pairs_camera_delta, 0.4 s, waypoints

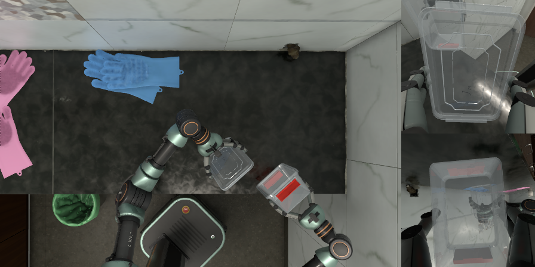R 304 205 1028, -63 -69 36, -74 67 -1, 109, tips 0 -61 147, 12 63 147, -12 66 148. L 95 103 1059, 57 58 58, -74 67 6, 126, tips 0 80 142, 12 -76 145, -12 -76 145. Camera 1198, 1 0 -100

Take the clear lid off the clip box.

R: position x=+0 y=+0 z=+0 grip=-15 thumb thumb_x=+0 thumb_y=+21 thumb_z=+1 index index_x=+0 index_y=-25 index_z=+2 middle middle_x=+0 middle_y=-4 middle_z=+1 | L: position x=-90 y=-15 z=+22 rotation rx=+18.3 ry=-15.4 rz=+3.8 grip=-2 thumb thumb_x=+0 thumb_y=-22 thumb_z=+7 index index_x=+0 index_y=+18 index_z=+6 middle middle_x=+0 middle_y=+17 middle_z=+6
